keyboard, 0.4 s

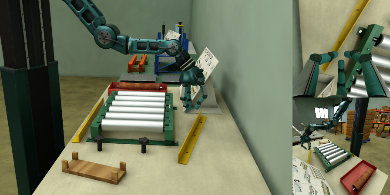R 188 416 1140, 6 100 -3, -94 6 33, 20, tips 0 -18 152, 15 9 153, -16 9 152. Base. Camera 551, 0 32 95, 100 -1 0

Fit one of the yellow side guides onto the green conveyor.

> f35
